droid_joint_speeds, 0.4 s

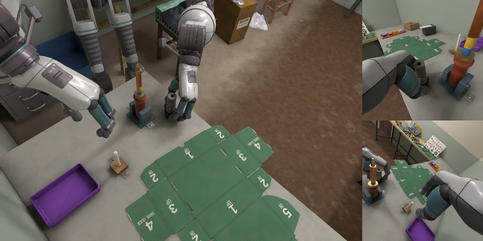R joints 44 23 0 115 49 -101 -17, 666 -241 1032, 4 4 -100, 77 64 5, 50, tips 21 23 153, 30 93 155, 6 93 154. L joints 28 26 -31 118 23 -65 44, 599 22 830, 1 -42 -91, -99 9 -5, 34, tips 22 -28 153, 30 -83 154, 5 -81 154. Torso joints 510. Base. Camera 999 -250 1491, -44 35 -83, 49 86 11

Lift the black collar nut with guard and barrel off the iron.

[0.00, 0.00, 0.00, 0.00, 0.00, 0.00, 0.00, 0.58, 0.000, 0.000, 0.000, 0.000, 0.000, 0.000, 0.000, 0.000, 0.000, -0.01, 0.00, 0.00, -0.02, -0.01, 0.02, -0.01, 0.84, 0.000, 0.000, 0.000, 0.000, 0.000, 0.000, 0.000, 0.000, 0.000, 0.000, 0.000, 0.000, 0.000]
